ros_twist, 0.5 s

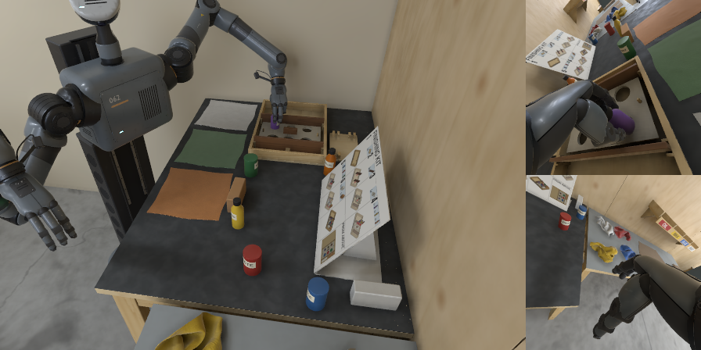R 337 -401 1067, 0 0 -100, 100 0 0, 96, tips 17 -13 122, 29 106 123, 6 107 125, -18 107 121. L 281 550 905, -1 0 -100, -74 67 0, 36, tips 17 -19 124, 26 -72 125, 6 -71 125, -14 -43 56. Base. Camera 1054 -528 1679, -47 61 -64, 78 62 1

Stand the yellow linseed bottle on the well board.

right_twist: {linear: {x: 0.000, y: 0.000, z: 0.000}, angular: {x: 0.00, y: 0.00, z: 0.00}}
right_gripper: {position: 0.096}
right_thumb: {thumb_x: 0.000, thumb_y: 0.000, thumb_z: 0.000}
right_index: {index_x: 0.000, index_y: 0.000, index_z: 0.000}
right_middle: {middle_x: 0.000, middle_y: 0.000, middle_z: 0.000}
right_ring: {ring_x: 0.000, ring_y: 0.000, ring_z: 0.000}
left_twist: {linear: {x: 0.000, y: 0.000, z: 0.000}, angular: {x: 0.00, y: 0.00, z: 0.00}}
left_gripper: {position: 0.057}
left_thumb: {thumb_x: 0.000, thumb_y: 0.018, thumb_z: 0.000}
left_index: {index_x: 0.002, index_y: -0.021, index_z: 0.000}
left_middle: {middle_x: 0.000, middle_y: -0.023, middle_z: 0.000}
left_ring: {ring_x: 0.000, ring_y: 0.006, ring_z: 0.017}
cmd_vel: {linear: {x: 0.000, y: 0.000}, angular: {z: 0.000}}
